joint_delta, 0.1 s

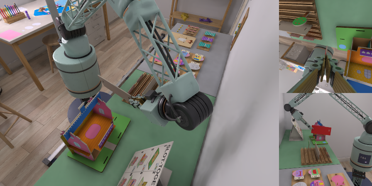R joints 84 52 76 0 103 -18, 105 -667 221, -9 78 -62, -92 -30 -24, 3. Torso joints 72. Base. Camera -133 -1080 790, 37 57 -73, 85 -52 2

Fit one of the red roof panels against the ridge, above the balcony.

R574515472570523524497 B500500500
